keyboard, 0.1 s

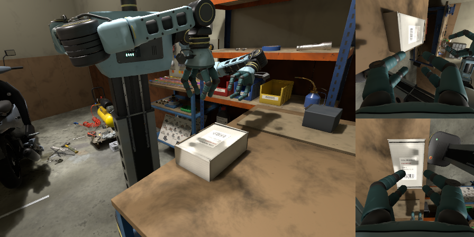R 61 163 590, 0 100 0, -71 0 71, 34, tips 19 -25 131, 19 25 131, -19 25 131, -19 -25 131. L 224 218 761, -60 50 -62, -35 -87 -36, 32, tips 19 22 131, 19 -26 132, -19 -22 131, -19 23 131. Base. Camera 1257, -2 39 92, 100 6 0

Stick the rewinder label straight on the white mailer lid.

esc
